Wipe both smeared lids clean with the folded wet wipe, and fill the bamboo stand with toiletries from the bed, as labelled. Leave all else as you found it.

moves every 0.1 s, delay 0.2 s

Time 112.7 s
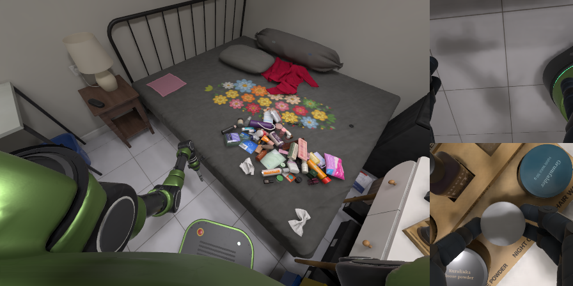C555 R710655237533593482454500411036t500474645i512527646m488527646e606641231 L467737359501600505553503415126t500575645i512426647m488426647e450651290

R498498499
R497498499
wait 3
R500505500501500502500
R500511501502500503500
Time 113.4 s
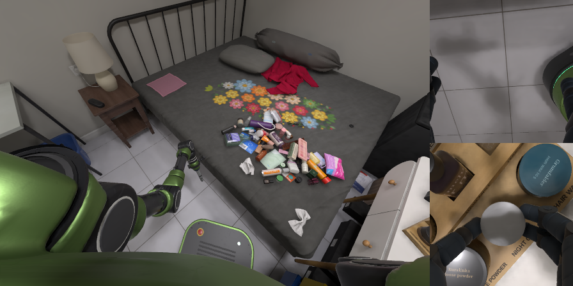C555 R710655237533593482454500411036t500474645i512527646m488527646e605641231 L467737359501600505553503415126t500575645i512426647m488426647e450651290

R500514501
R500514501
R499514500
R499514500
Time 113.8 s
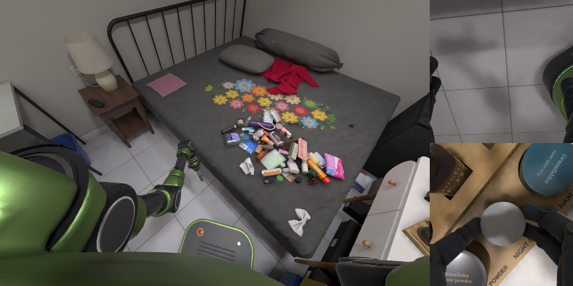C555 R710659238531594484454500411036t500474645i512527646m488527646e605641231 L467737359501600505553503415126t500575645i512426647m488426647e450651290

hold
hold
R499501499
hold
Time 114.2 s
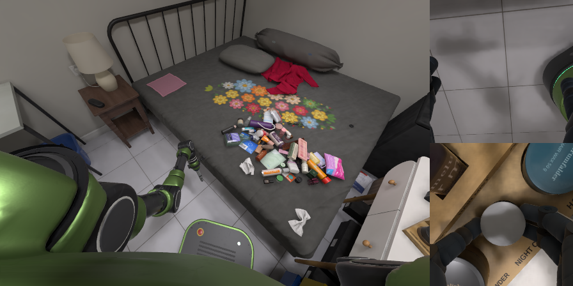C555 R710663238531594484454500411036t500474645i512527646m488527646e604641231 L467737359501600505553503415126t500575645i512426647m488426647e450651290

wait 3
R499498500t500509498i500492498m500492498
R499497500t500501500i500500501m500500501
R498496500t500499500i500502500m500502500
R498493500t500498500i500503500m500503500
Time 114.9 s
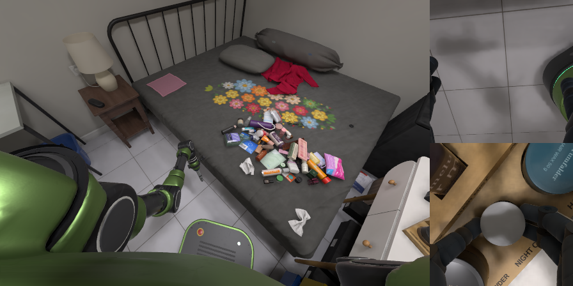C555 R710663238531594484454500411036t500473645i512527646m488527646e604641231 L467737359501600505553503415126t500575645i512426647m488426647e450651290

R496481501t500496499i500503499m500503499
R493467502500499499500t500492500i500508500m500508500
R488456501499493494500t500483500i500515500m500515500
R483452499498486488500t500477501i500522500m500522500
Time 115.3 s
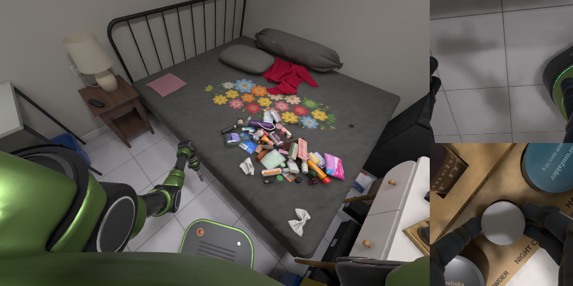C555 R710660238531594484454500411043t500470645i512531646m488530647e605641231 L467737359501600505553503415126t500575645i512426647m488426647e450651290

R476452495497477480500t500473501i500526500m500526500
R471453492496471474500t500479500i500521500m500521500
R467455491495468471500
R466458491495468470500
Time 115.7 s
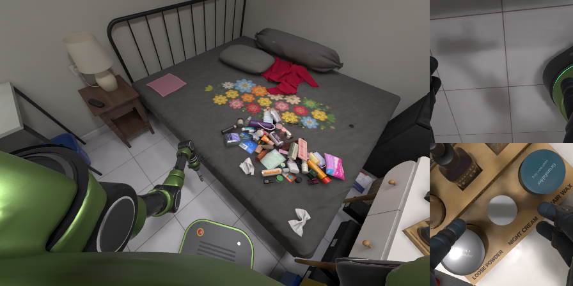C555 R705645238546588488470503405092t500444646i512554647m488554647e600644229 L467737358501600505553503415126t500575645i512426647m488426647e450651290

R470465493496472473500
R476473494497478478500
R485483497498486486500
R492491498
